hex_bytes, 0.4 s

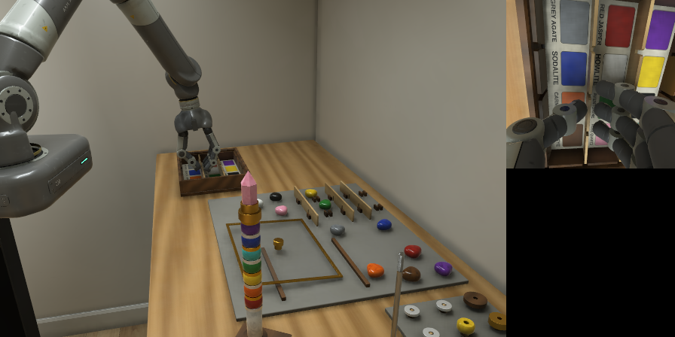R -176 428 1230, 11 99 1, 97 -11 21, 8, tips 0 -17 176, 30 15 178, 0 15 178, -30 15 178. Base. Camera 486, -1 35 94, 100 3 0

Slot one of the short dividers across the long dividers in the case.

57EA4F651800800800F18800800800800800800800800800800800800800800800
